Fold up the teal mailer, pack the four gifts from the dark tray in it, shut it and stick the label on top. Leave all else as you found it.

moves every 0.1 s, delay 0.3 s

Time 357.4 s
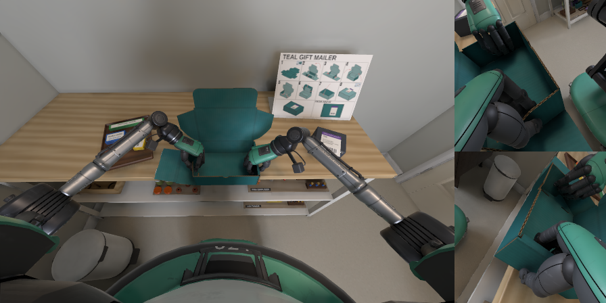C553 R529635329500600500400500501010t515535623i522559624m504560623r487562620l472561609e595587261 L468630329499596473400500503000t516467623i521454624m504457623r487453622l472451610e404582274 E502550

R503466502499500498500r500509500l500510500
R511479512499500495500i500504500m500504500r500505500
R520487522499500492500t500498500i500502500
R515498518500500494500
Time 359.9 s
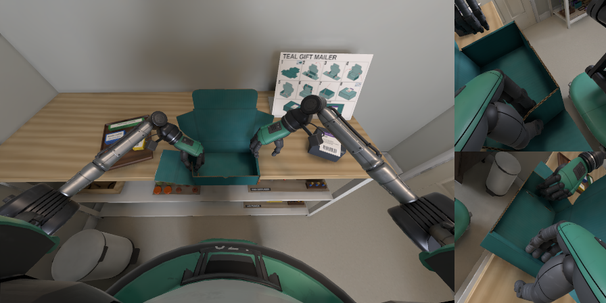C554 R534614335508600500400508501045t515517624i520578626m504577627r487577621l472579609e596580269 L467630329499596473400500503001t517470623i521452624m505456623r487452622l472450610e404582274 E502550

R458504502 L498448501t499514500i500481501m500479502r500480501l500480500
R482523501 L487445499503497495500t500514501i500479501m500478502r500479500l500480500
R498543499500500501500 L472457498506493488500t500508501l501487500
R503553498 L454474498511489480500t500502501i500491500m500489501r500492499l501492499
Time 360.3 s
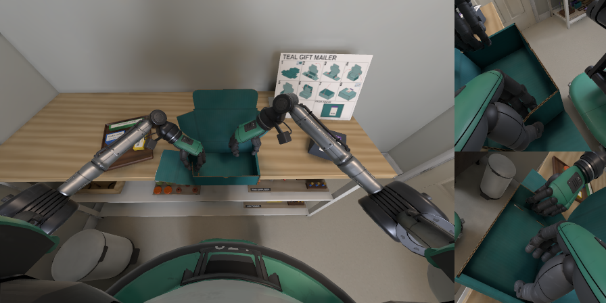C554 R513613336508600500400508504045t515517624i521577625m504576626r487577621l472579609e584583277 L468623329498596473400499504018t515477623i522441625m503446623r487442621l472438610e403579275 E502550

R500550499 L441486498514487475500t500498500
R499536500 L437494498515486473500t500496500
R499522500 L439498498514485473500
R501510500 L442510497512486472500
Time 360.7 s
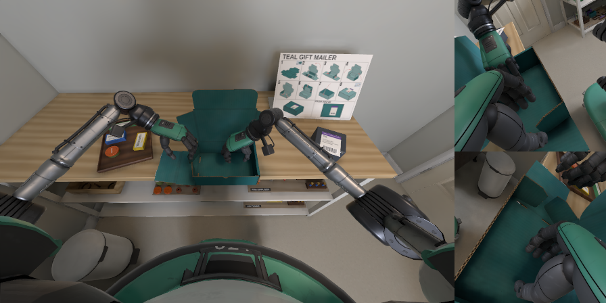C554 R511631336507600499400507504045t515517624i521577625m504576626r487577621l472579609e581588273 L454607329521597486402520494047t515487624i521424625m504426625r487424621l473421609e387573258 E502550

Rm500503501 L444524497510487471500
Ri500503501 L449536497508488471500
Rm500503500 L458543496506490474500
Ri500503501m500504500 L481547497504494484500e521521513
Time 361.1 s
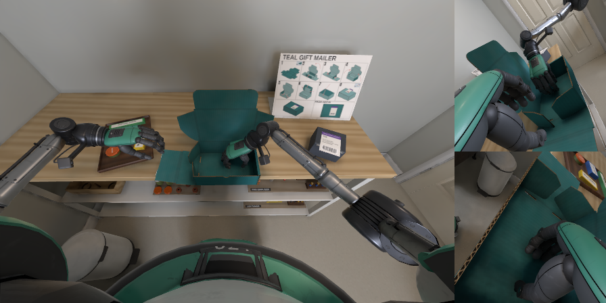C553 R510637337506600500400506504042t515517624i521575625m504574625r487577621l472579609e580589273 L435606329553584508417554486045t515484624i521423625m504424625r487423621l473420609e385575243 E502550

Rm500504501 L506545499501498494500
Ri500504501m500503501 L527528500
L537510501
Ri499505501 L526502500
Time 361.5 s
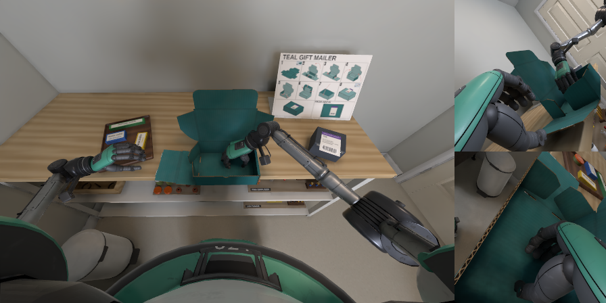C553 R510637337505600500400505504044t515517624i521575625m504577625r487577621l472579609e581589272 L420622328577558525444581483045t515483624i521423625m504424625r487423621l473420609e396588244 E502550

L510501500
Rm500502501
Ri499505502
hold
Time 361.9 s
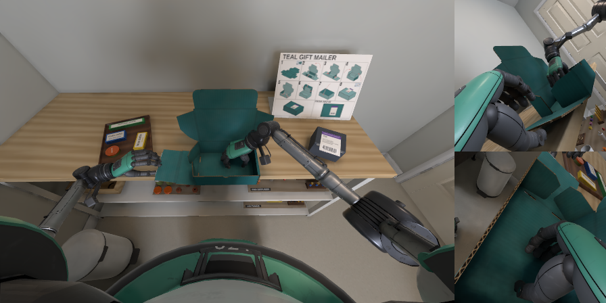C553 R510637337505600500400505504044t515517624i521576625m504578625r487577621l472579609e580589272 L430627328577559524444581483045t515483624i521423625m504424625r487423621l473420609e399590242 E502550

Ri499506502m500501502
L500500502
Ri500507501 L500501503
R502510500
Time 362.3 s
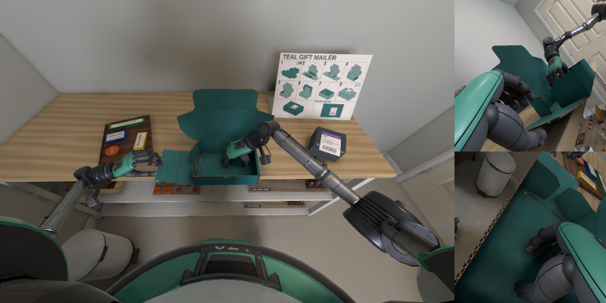C553 R510637337505600500400505504045t515517624i521575626m504578625r487577621l472579609e581589273 L431627328577559524444581483045t515483624i521423625m504424625r487423621l473420609e399590241 E502550

Ri500508500
Rm499500500
Ri499509500m499499500
L494494501498498505500
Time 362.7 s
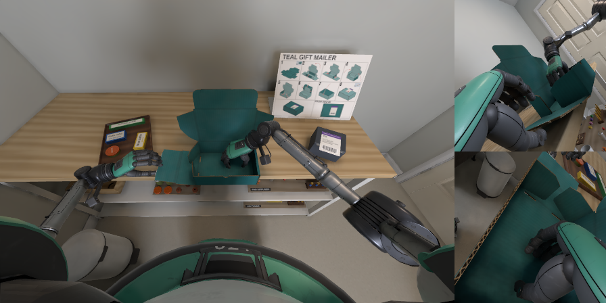C553 R510637337505600500400505504044t515517624i521575626m504578626r487577621l472579609e581589273 L431627328577559524444581483045t515483624i521423625m504424625r487423621l473420609e399591242 E502550

L484482501494496514500
Ri500510500 L488477504490495522500e467469480
L507483511487494527500e467464489
Rm500498500 L521488516486493530500e469461503
Ri500510501 L522488518486493530500e470456517
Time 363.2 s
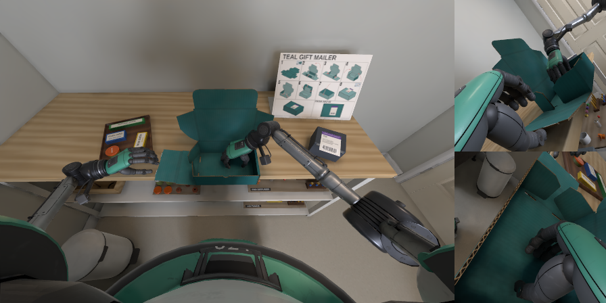C553 R510637337505600500400505504044t515517624i521575625m504578625r487577621l472579609e581589272 L427623328568570523435572476045t515483624i521423625m504424625r487423621l473420609e395587238 E502550

Rm500498501 L521488517486493530500e473454530
L521490516486491530500e484465537
L519496513488483523500
L517504509492473512500
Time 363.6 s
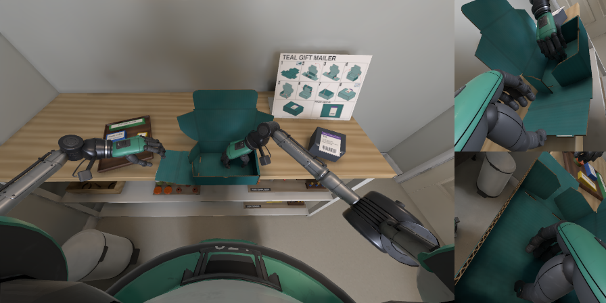C553 R510637337505600500400505504045t515517624i521577625m504578625r487577621l472579609e580589273 L433619334530595511415532458045t515483624i521423625m504424625r487423621l473420609e382571239 E502550

L517511503495467504500
Rm500497501 L517513501496466502500
L517512502496466502500
L518511504496466502500e521536501
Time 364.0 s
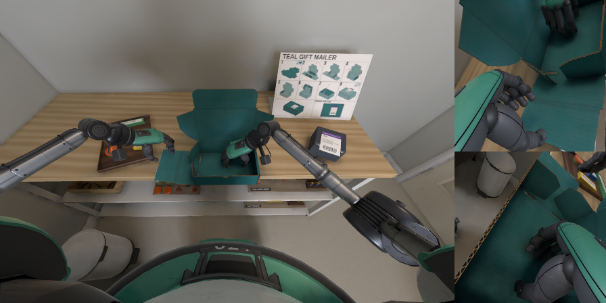C553 R510637337505600500400505504045t515517624i521577625m504578625r487577621l472579609e581589272 L440619337501600499431500427045t515483624i521423625m504424625r487423621l473420609e378562250 E502550

L517511504496465502500
Ri500509500 L516513504496464503500
L517513503496468503500
Rm500498500 L518510502497476502500
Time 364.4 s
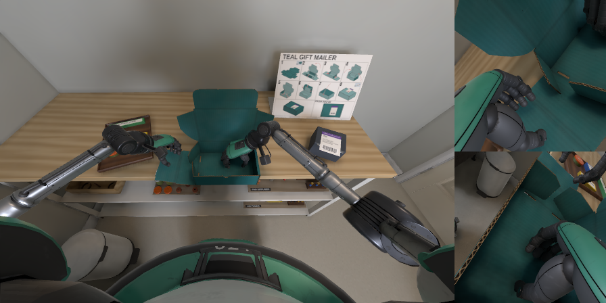C553 R510637337505600500400505504045t515517624i521578625m504577626r487577621l472579609e581589272 L447623337501600495468496405045t515483624i521423625m504424625r487423621l473420609e384571250 E502550

Ri500505501 L520505502498487501500
L523501501
Ri500504501 L524500501
Ri500503501 L523501501
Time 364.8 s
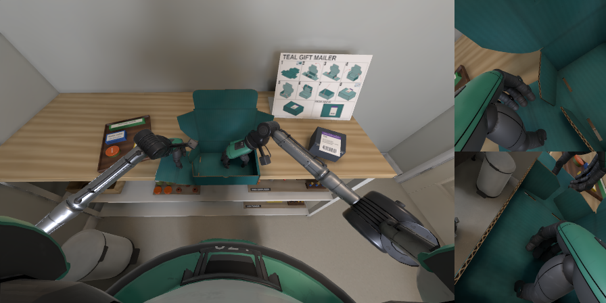C553 R510637337504600501400504504046t515517624i521580625m504577625r487577621l472579609e581589272 L455627338501600492509492401045t515483624i521423625m504424625r487423621l473420609e399588255 E502550

Ri500502501 L517501501500501500500
Ri500501501m499500500 L508500501
Ri500500501m500501500 Li499500500
Ri499500500m500502500
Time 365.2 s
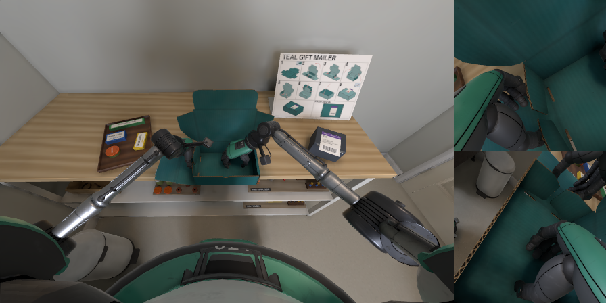C553 R510637337504600500400504504046t515517624i521581626m504575626r487577621l472579609e581589272 L464627338501600491509491401045t515483624i521423625m504424625r487423621l473420609e405591258 E502550

Ri499499500
hold
Ri500498500 L500500501500501500500
L497488500500511500500i501501501
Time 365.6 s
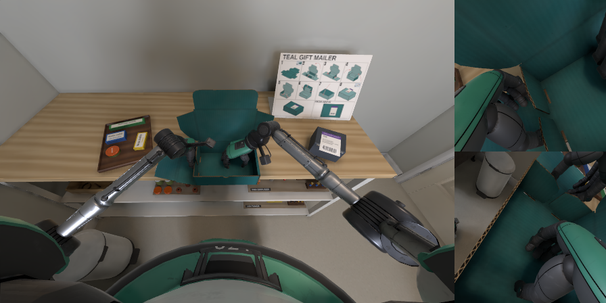C553 R510637337504600500400504504046t515517624i521580626m504576626r487577621l472579609e581589272 L465627338501600491509491401045t515483624i520423625m504424625r487423621l473420609e406591259 E502550

Ri500497500m500501500 L493474499501524500500
L488468498502532500500
Ri499496500 L484472497502534499500
L479481494503534497500i500499499
Ri499495500 L474489492503534496500
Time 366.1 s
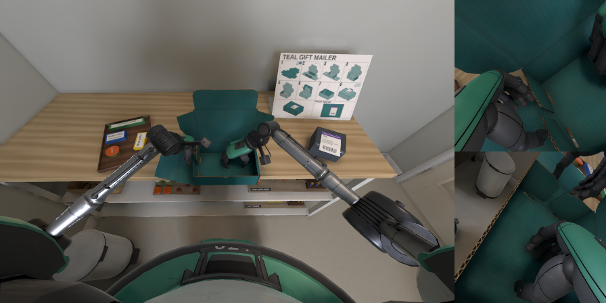C553 R510637337504600500400504504046t515517624i521580625m504576625r487577621l472579609e580589272 L463620337499600493486492401044t515483624i521424626m504424625r487423621l473420609e397585259 E502550

Rm500502500 L471492491503534496500
L471492492503534496500
Ri500494500 L471491492503534496500
Ri500494501 L471489492503535496500
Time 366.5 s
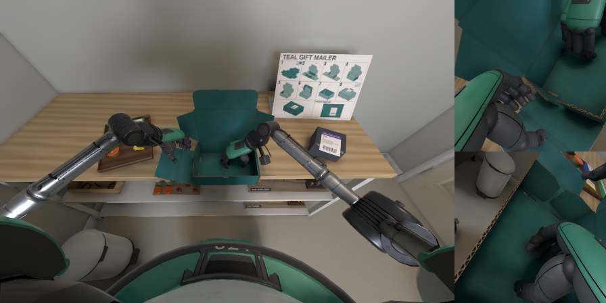C553 R510637337504600500400504504046t515517624i521579625m504576625r487577621l472579609e580589272 L455613335499600496446496416044t515483624i521423625m504424625r487423621l473420609e386573254 E502550

L467497490505531490500
Ri500494501 L462509489508524482500e496498476
Ri499494500m500499500 L457521488510512474500e506522466
L454530487509502468500e518543464
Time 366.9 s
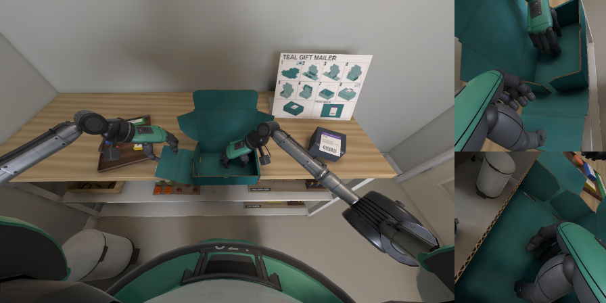C553 R510637337504600500400504504046t515517624i521579625m504578625r487577621l472579609e581589272 L443609331503600501412503453045t515483624i521423625m504424625r487423621l473420609e377559250 E502550

Ri499493499 L453535486509498466500e526550475
L457537486509498467500
L473544488509496469500
Ri500493500 L493551491508494472500
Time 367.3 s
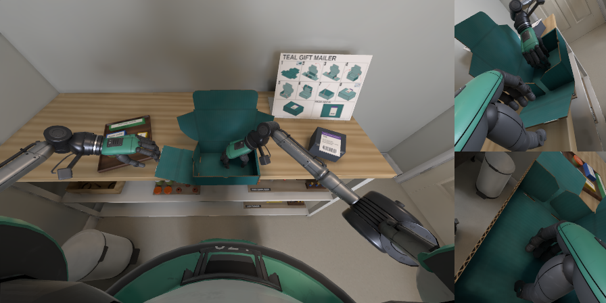C553 R509637337504600500400504504046t515517624i521578626m504577625r487577621l472579609e581589273 L428615326537592511411539476045t515483624i521423625m504424625r487423621l473420609e379566238 E502550

L505539494505495482500
L506518498502498493500
hold
L501502500499500500500
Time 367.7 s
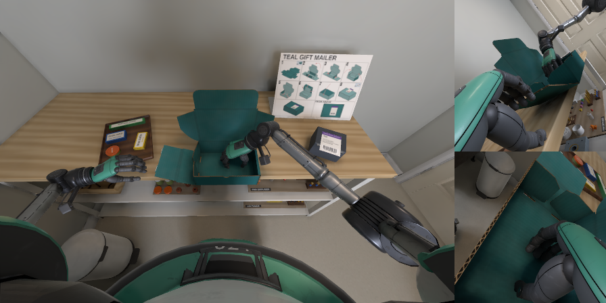C553 R509637337504600500400504504045t515517624i521577625m504577625r487577621l472579609e581589272 L417633321575561527442579480045t515483624i521423625m504424625r487423621l473420609e396588240 E502550

Ri500493499 L500501500
L501501500
Ri500492499 L508510501500500499500
L517520501501501497500
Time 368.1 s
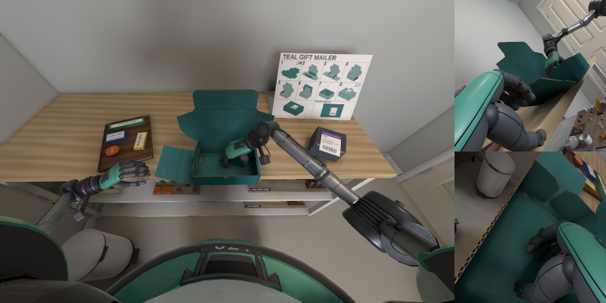C553 R509637337504600500400504504045t515517624i521578626m504577625r487577621l472579609e581589272 L418635321576559528445581480045t515483624i521423625m504424625r487423621l473420609e397588241 E502550

L523514501501501497500
L523498501
L517485502500501500500e496497486
Ri500492500 L510477504500502500500
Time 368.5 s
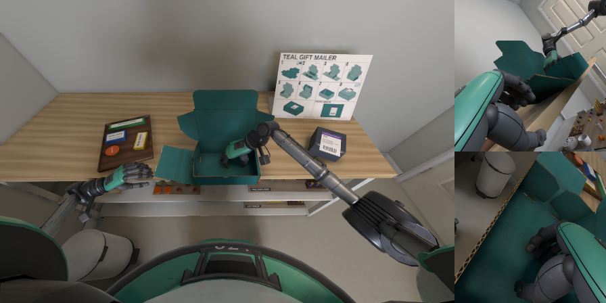C553 R509637337504600500400504504045t515517624i521578625m504577625r487577621l472579609e581589272 L422640321578556528447583481045t515483624i521423625m504424625r487423621l473420609e401591243 E502550

L508476507500503500500
L510477508500503500500m500499500
L513478509500504500500
L516478510500504500500m501498500
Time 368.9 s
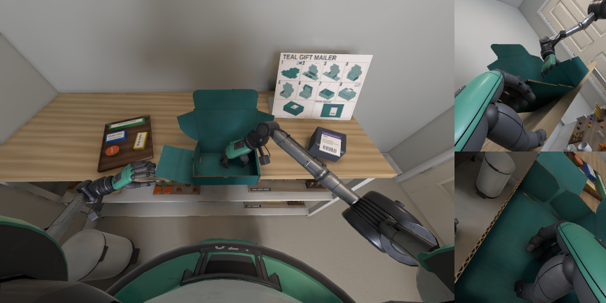C553 R509637337504600500400504504045t515517624i521578625m504577625r487577621l472579609e581589273 L428634322579556527447583482045t515483624i521423625m504424625r487423621l473420609e399590239 E502550

Ri500491499 L520478512500503500500
L523479512500503500500
Ri499491499 L517486508e498498503
L508494504m499500500
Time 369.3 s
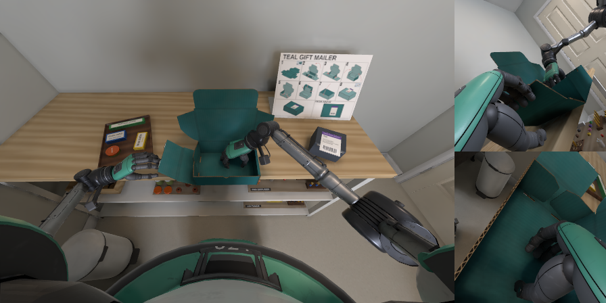C553 R509637337504600500400504504045t515517624i521577626m504577625r487577621l472579609e581589272 L435624325580556522446583486045t515483624i521423625m504423625r487423621l473420609e398589239 E502550

hold
hold
L511492502499504500500
L523484503499509501500
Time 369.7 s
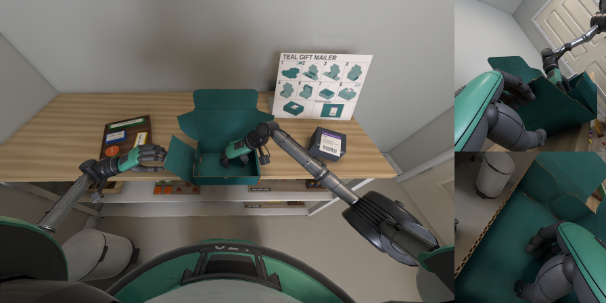C553 R509637337504600500400504504045t515517624i521577625m504577625r487577621l472579609e580589272 L440619328580556520445583487045t515483624i521423625m504423625r487423621l473420609e397589240 E502550

L533482505500514503500
L538485506500515505500
Ri500491500 L539488505499513506500
L537492503499508507500m501500500
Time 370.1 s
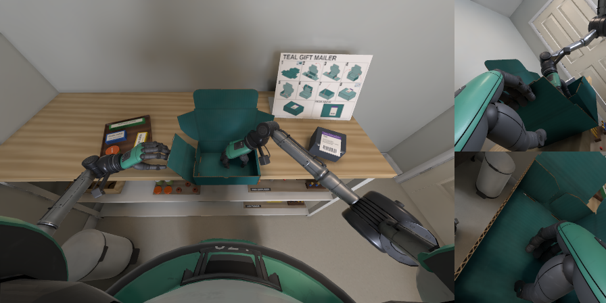C553 R509637337504600500400504504045t515517624i521577625m504577625r487577621l472579609e581589272 L446615328581557513444582491045t515483624i521423625m504423625r487423621l473420609e398589245 E502550

L534499502500504512500m501500501e498496509
L532505501500501517500e493492506
L525509501500499522500
L518513501500499525500i500500501
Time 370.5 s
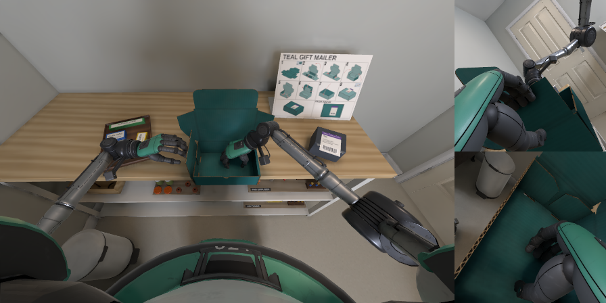C553 R509637337504600500400504504045t515517624i521577626m504577625r487577621l472579609e580589272 L460611329577563500437577499045t515483624i521423625m504423625r487423621l473420609e399589251 E502550

L511515501500500526500m499500500
Ri500492499 L507517500500500527500
L507520500500500528500
L508523501500500528500m500502499
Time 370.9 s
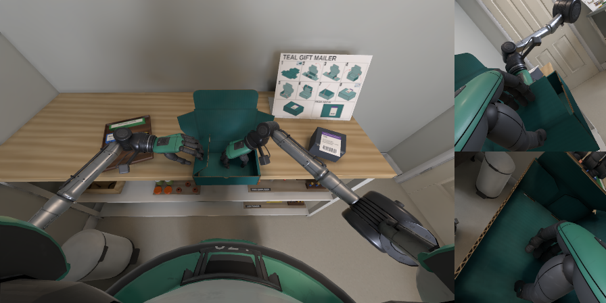C553 R509637337504600500400504504045t515517624i521577626m504577625r487577621l472579609e581589273 L469615329555583500417555500045t515483624i521423625m505423626r487423621l473420609e396585255 E502550

L507528501500500525500m500503499
L505531501500500520500
L502522501500500512500i500500499m500501500
Ri500491499
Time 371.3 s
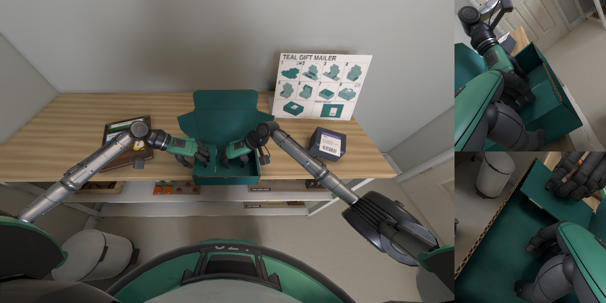C553 R509637337504600500400504504045t515517624i521577626m504577625r487577621l472579609e580589272 L471625329514599500401514500045t515483624i521423626m504423625r487423621l473420609e396580264 E502550

hold
L500501501m501501501
L500502501t500497500i500499500m501500501r500502500l500504500
L499506501t500495500m500499500r500505500l500506500
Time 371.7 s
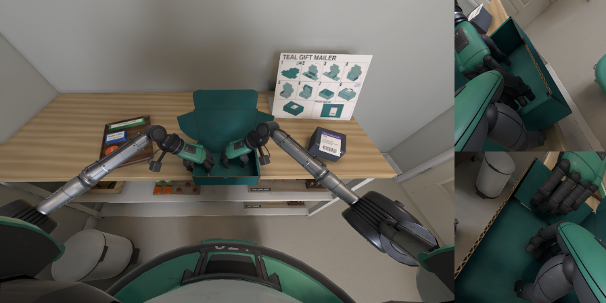C553 R509637337504600500400504504045t515517624i521577626m504577625r487577621l472579609e580589272 L471632329500600500400500499045t515483624i521422625m503423625r487423621l473420609e397581266 E502550

L498510501499500500500m500499500l500506500
L497509500t500496500r501500500l500506500
L496504501t500496500l500505500
Ri499491499 L496501501t500496500l500505500
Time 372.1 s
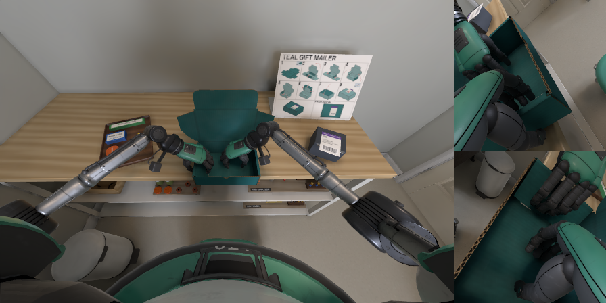C553 R509637337504600500400504504045t515517624i521577625m504577625r487577621l472579609e580589272 L471633329500600501400500499044t515481624i521422625m504422625r487425621l473423609e398581266 E502550

L497501501t500496500l500505500
L497500501t500496500r500500501l500500501
L496500501t500496500l500499500
L496500501t500496500
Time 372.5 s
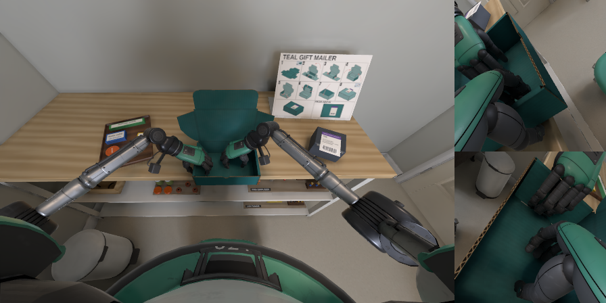C553 R509637337504600500400504504045t515517624i521577625m504577625r487577621l472579609e580589272 L469635329500600500400500500040t515476624i521421625m504421625r488424621l473430609e397582265 E502550

L496500501t500496500r500501499
Ri500491499 L497500501r500501499
L497500501t499497500m500501500l500501500
Lt499497500i500500501m500501500r500501500l500501500
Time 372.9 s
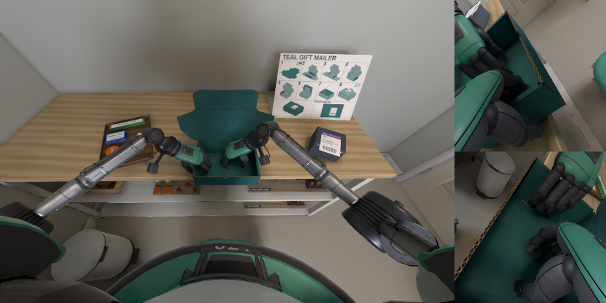C553 R509637337504600500400504504045t515517624i521577625m504577625r487577621l472579609e580589272 L468635329500600500400500500035t515472624i521421625m504421625r488423622l473428609e397581265 E502550

Lm500501500r500501500l500501500
Lt500497500r500501500l500501500
Ri500490499 Lt500497500i500501500r500501500l500501500
Lt500497500
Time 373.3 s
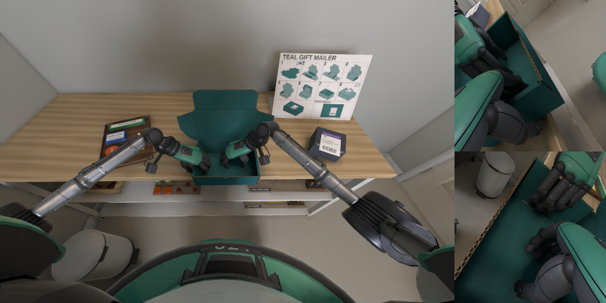C553 R509637337504600500400504504045t515517624i521577625m504577625r487577621l472579609e580589272 L467635329500600500400500500032t515468624i521420626m504420626r488422622l472427609e396581264 E502550

Lt500497500r500501500
Lt500497500l500501500
Lt500497500
Lt500497500
Lt500497500
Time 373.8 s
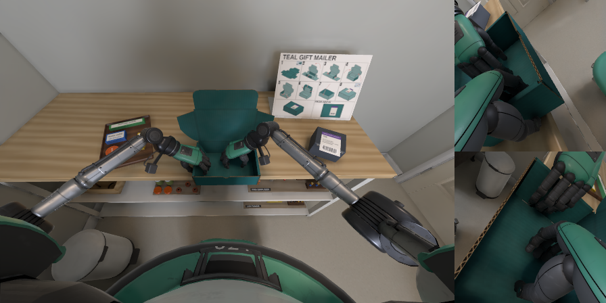C553 R509637337504600500400504504045t515517624i521577625m504577625r487577621l472579609e580589272 L467635329500600500400500500029t515464624i521420626m504420626r488421622l472426609e396581264 E502550

Lt500497500
L499500501t500496498i500504499m500502499l500498500
L499499501t502485493i499510498m500506498r500503499
L499497501t503474487i499517497m500510498r500505499
Ri499490500 L500496501t504472486i499518497m500511498
L500495502t504474487r500505499
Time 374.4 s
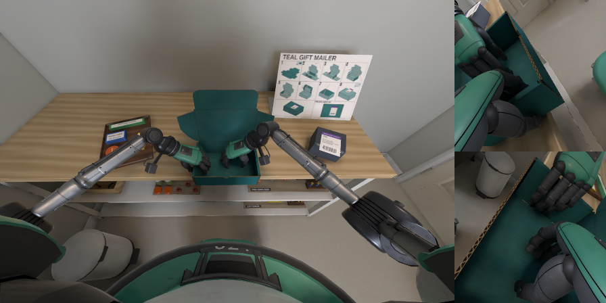C553 R509637337504600500400504504045t515517624i521577625m504577625r487577621l472579609e580589272 L467635329500600500400500500025t515460624i521420626m504420626r488421622l472425609e396581264 E502550

L501494502r500505499l500501500
L501493502i500516497m500509498r500505499l500502500
Lt503479489i500516497m500508498r500505500
Ri500497500 L501494501m500508498r501505500l500502500
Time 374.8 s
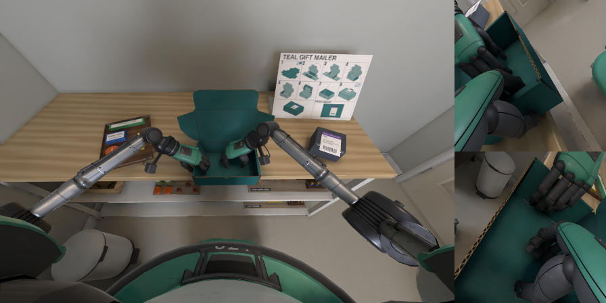C553 R509637337504600500400504504044t515517624i521575625m504577625r487577621l472579609e581589272 L467635329500600499400500500017t515455623i521424625m504423625r487423621l472424609e396581264 E502550

Ri500499500 Lt501485492i500514496m501507498l500502500
Ri500501500 L501496501t501484492r500503500
Ri501502501m500501501 L501496501i499514496r500503499l500502500
Ri501504500 Lm500507498r500503499l500502500
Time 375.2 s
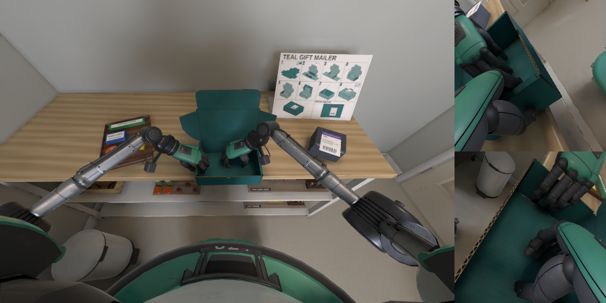C553 R510637337504600500400504504041t515517624i520570625m504576625r487577621l472579609e581589272 L467634329500600500400500500004t516448620i521429625m504428624r487428621l472426609e396580264 E502550

Ri501505501 Lt501482491i499515496r500504499
Ri501506501 Lm500507498r500503499l500502500
Ri500506501
R503508499i500507501
R501503499i500508501 L500500501
R500498501499499497500i501509502m499500502 L500502502
R505497506i501508501 L500504506
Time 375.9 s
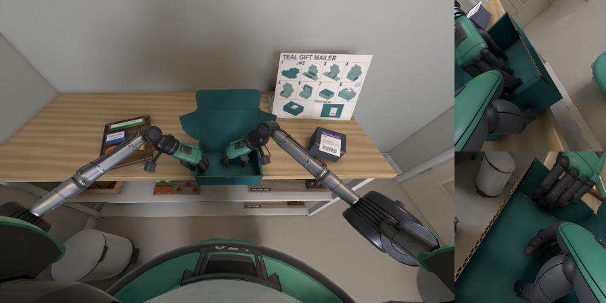C553 R510637337505600501400505504043t515517624i521572625m504578625r487577621l472579609e581589272 L467633329499600500400499500004t516449621i521430625m504430625r487429621l472430609e396580264 E502550

R511497512 L500504511
R510497520i500498499m500499499 L499504519
R504498528i499496500 L499504527
R500500533i499496500 L499504533t500482491m500507498l500502500
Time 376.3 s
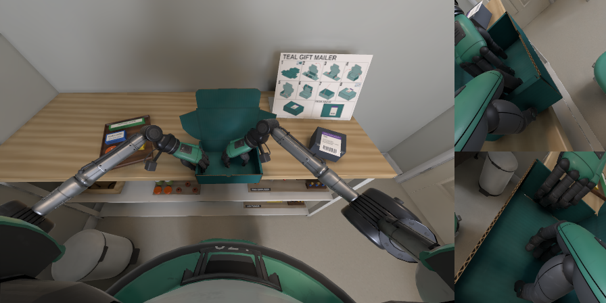C553 R512636339507600500400507503047t515517624i522581626m503578627r487577621l472579609e580587274 L467634331500600500400500500004t516449621i521430625m504430624r487430621l472430609e397581266 E502550

R499500535 L500504535
R499500532 L499504531
R500500527 L499504526
R500501518 L499505517t500483491i500515496r500503500l501500500
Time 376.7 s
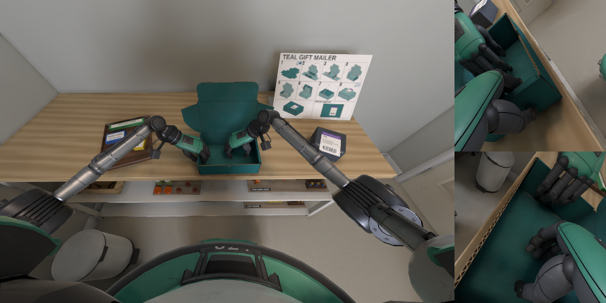C553 R513636350507600499400507503045t515517624i521577626m504577625r487577621l472579609e575584280 L467634342501600500400501500003t516449621i521430625m504430624r487430621l472430609e402582272 E502550

R500503509 L499506509
R500508503 L499506503
R500510502 L499507501500500501500
R501510501i500501500
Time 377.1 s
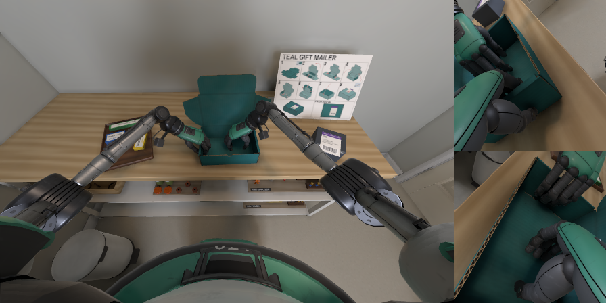C553 R513637360507600499400507503045t515517624i521577626m504577625r487577621l472579609e567579288 L467634352501600500400501499003t516449621i521430625m504430624r487430621l473430609e409581280 E502550

Lt499484492r501504499l499501500
Ri500503500m501501500
hold
Ri499504501m501502501 Lt499488494i500511497m500505498r500503499
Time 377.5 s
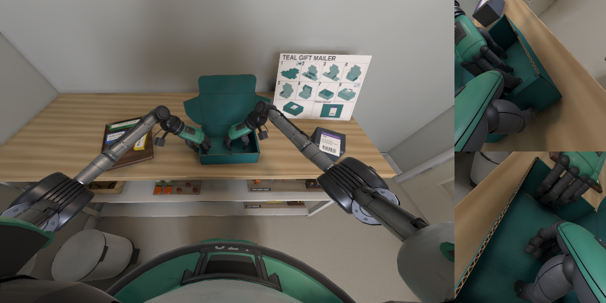C553 R512637361506600500400506503043t515517624i521575625m504576625r487577621l472579609e566579289 L467634353501600501400501500003t516449621i521430625m504430624r487430621l473430609e410581281 E502550

Ri499504501m500502501 L498506500t500496498i500504499m500502499r500501500
Lt500501500i500499500m500499500r500499500l500499500
Ri499505501 L499505501t500501500i500499500m500499500r500498500l500498500
Rm500502501 L499504501t500502500i500498500m500498500r500498500l500497500
Ri498505501 L499502500t500502500i500498500m500497500r500497500l500497500
